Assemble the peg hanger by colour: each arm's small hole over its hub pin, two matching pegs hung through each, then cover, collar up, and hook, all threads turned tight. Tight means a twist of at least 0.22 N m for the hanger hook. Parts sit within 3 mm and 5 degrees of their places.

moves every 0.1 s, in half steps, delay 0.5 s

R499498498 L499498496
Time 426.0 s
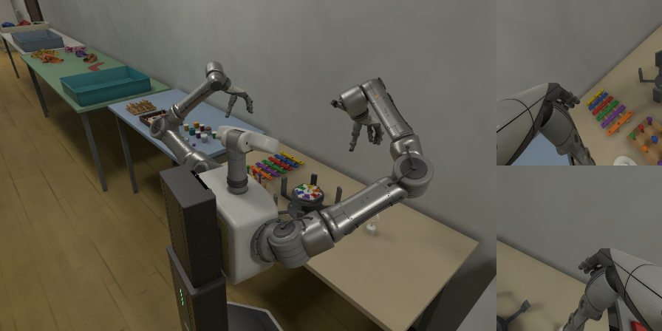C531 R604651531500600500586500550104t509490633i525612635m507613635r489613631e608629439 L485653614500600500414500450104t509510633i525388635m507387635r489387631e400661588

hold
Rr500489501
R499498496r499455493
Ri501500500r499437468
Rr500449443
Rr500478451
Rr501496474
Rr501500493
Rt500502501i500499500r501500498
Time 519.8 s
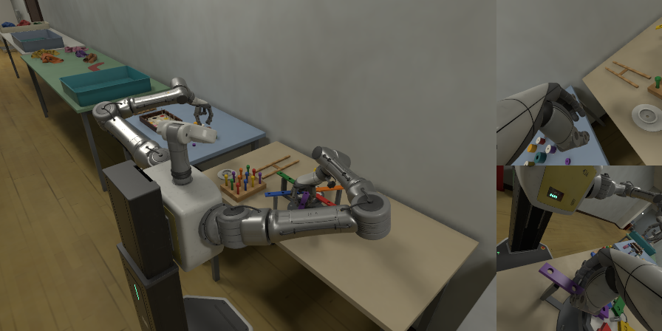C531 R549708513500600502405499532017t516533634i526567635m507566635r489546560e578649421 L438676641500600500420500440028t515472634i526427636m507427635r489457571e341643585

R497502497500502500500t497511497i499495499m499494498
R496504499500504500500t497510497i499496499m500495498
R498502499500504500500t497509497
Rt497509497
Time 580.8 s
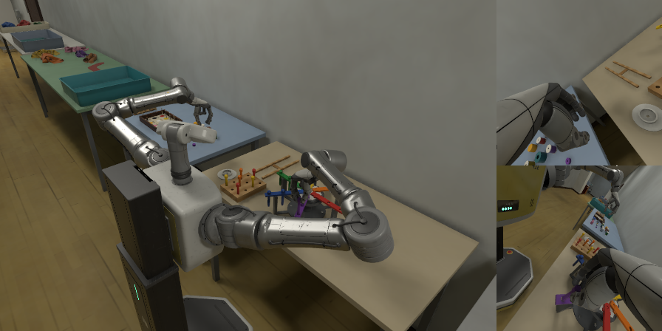C531 R543691498499600500439500579012t516536635i525564635m506564635r489543568e566639393 L438676641500600500420500440028t515472634i526427636m507427635r489457571e341643585

R501522498
R501514498
R499506496
hold
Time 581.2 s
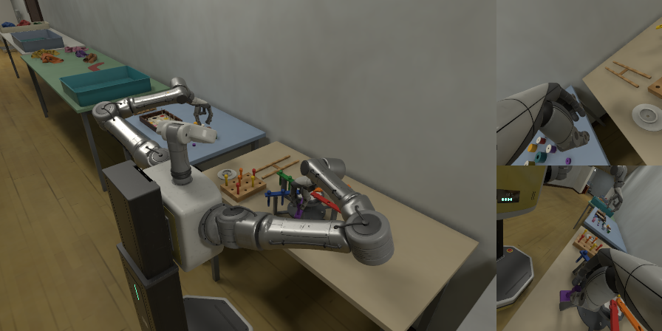C531 R543700498499600499439500579012t516536635i525564635m506564635r489543568e567642393 L438676641500600500420500440028t515472634i526427636m507427635r489457571e341643585

R499500498
hold
hold
R501500498t500503500i500499500
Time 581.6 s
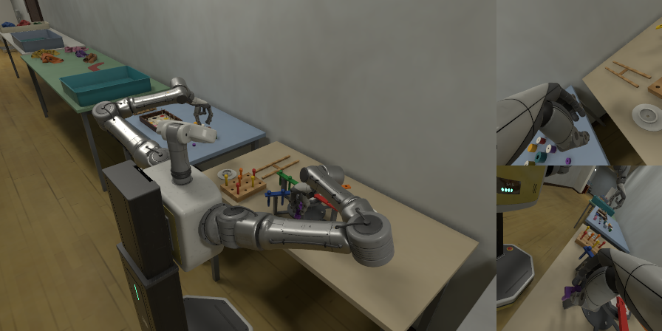C531 R543705498499600499439500579012t516536635i525564635m506564635r489543568e568643393 L438676641500600500420500440028t515472634i526427636m507427635r489457571e341643585

Rt500501500
Rt500499500i500501500m500501500
hold
R499490498t500499500i500502500m500501500
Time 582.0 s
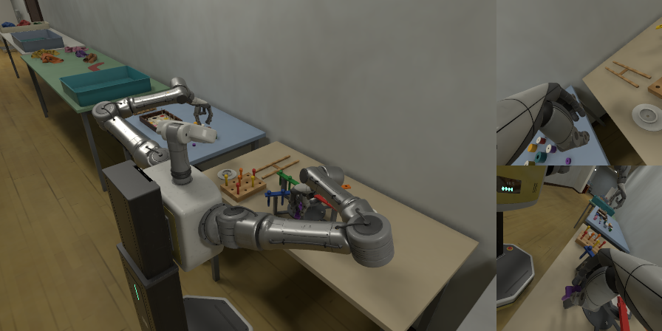C531 R543706497500600500439500579012t516536635i525564635m506564635r489543568e567643393 L438676641500600500420500440028t515472634i526427636m507427635r489457571e341643585

R498478499t500498500m500502500
R497466503500498500500t499496500i500504500m500504500r500500501
R493462511500496500500t499494499i500507500m500507500r500500502
R486474529500492500500t499492499i500509500m500509500r500500503
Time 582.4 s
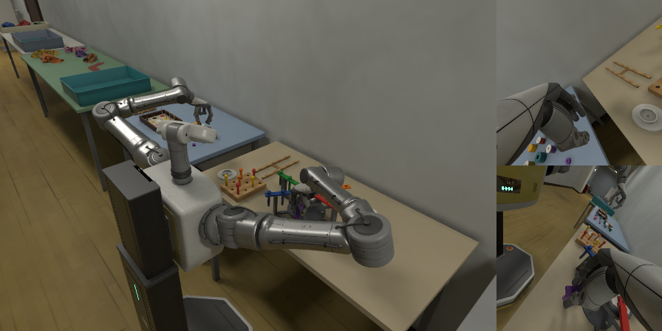C531 R543706498499600500439500579012t516536635i525565636m506565636r489543568e567643393 L438676641500600500420500440028t515472634i526427636m507427635r489457571e341643585

R476490550500488500500i500506500
R469498570500482500500e535502592
R463500585500478500500e535502615
R457498592502476501500m501500500e531508624
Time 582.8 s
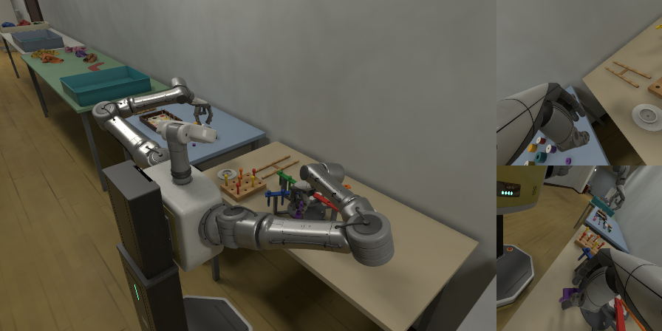C531 R543702498499600499439500579017t516534635i525567636m506567635r489543568e567642394 L438676641500600500420500440028t515472634i526427636m507427635r489457571e341643585

R457498592502476501500e523512622
R457498590502476499500e513510623
R457500590502476499500e504512623
R457500590502476501500e495512621
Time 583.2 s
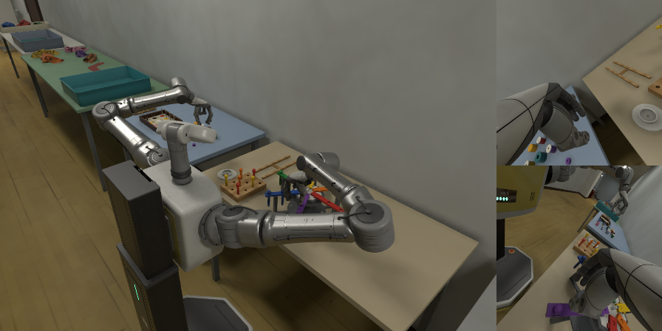C531 R538699509500600499431500573033t515526634i525575636m506576636r489543571e573642407 L438676641500600500420500440028t515472634i526427636m507427635r489457571e341643585

R459498592502476501500
R459498592502478501500
R459498591502478499500
R457498590502476499500e461516614
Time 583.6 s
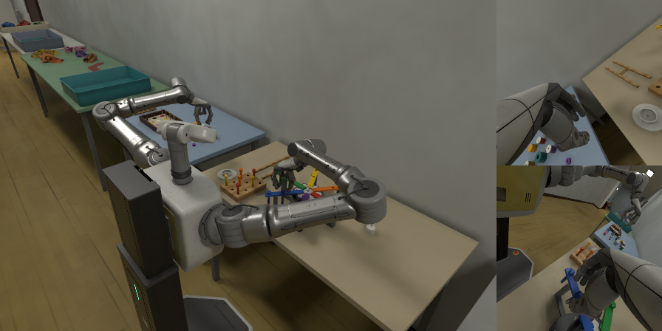C531 R529698529500600499419501559034t515526634i525576636m507576636r489543571e577643435 L438676641500600500420500440028t515472634i526427636m507427635r489457571e341643585

R457498590502476501500e451512613
R457498590502476501500e443518611
R459500591502476499500e434520609
R463506585502478499500e428518599
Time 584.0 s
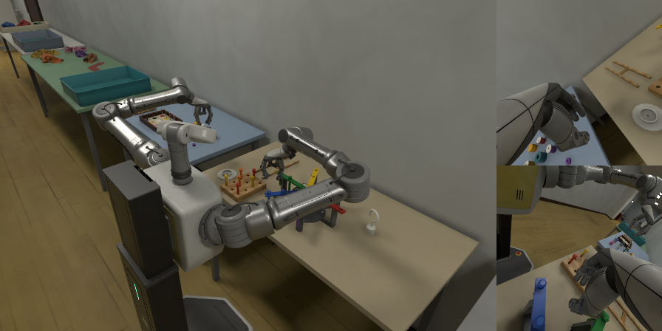C531 R519699550500600499410500543034t514526634i525576636m507576636r489543571e574647461 L438676641500600500420500440028t515472634i526427636m507427635r489457571e341643585

R466514574502482499500
R475530553502486499500
R485544531502492501500
R495540511
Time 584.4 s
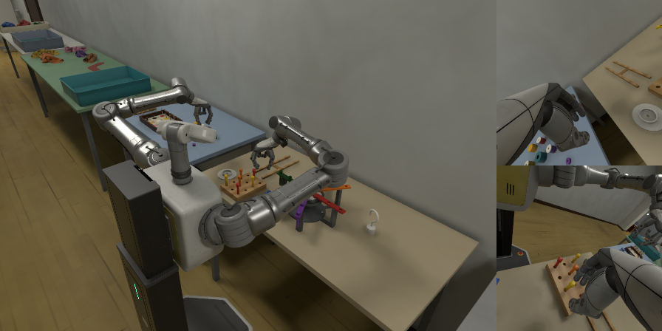C531 R510698571500600499403500525034t514526634i525576636m507576636r489543571e564650486 L438676641500600500420500440028t515472634i526427636m507427635r489457571e341643585

R499528502502500499500
R501512498502500499500
hold
hold
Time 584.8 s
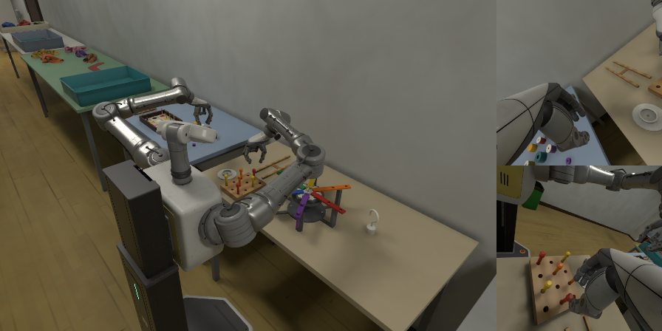C531 R502703588500600499401500511034t514526634i525576636m507576636r489543571e549655505 L437676641500600500420500440028t515472634i526427636m507427635r489457571e341643585

hold
hold
hold
R499510496t500503500i500496500m500496500
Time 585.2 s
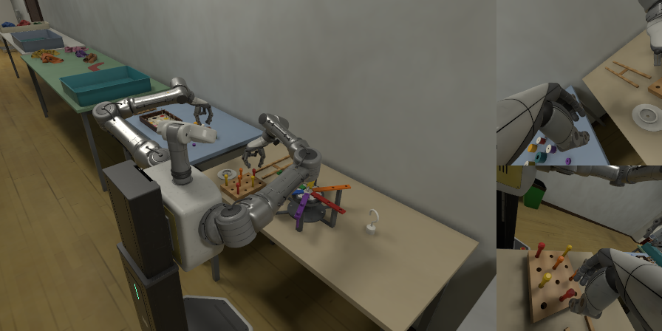C531 R502709590500600500400500510034t514526634i525576636m507576636r489543571e548659507 L438676641500600500420500440028t515472634i526427636m507427635r489457571e341643585

R499524496t501506500i500493500m500493500e499514502
R499528496t501509501i500490500m500490500e497514503 Le503500505
R499524496t502510501i500494500m500494500e497512503
R499514496t501504500i500494500m500494500
R499502498t501504500
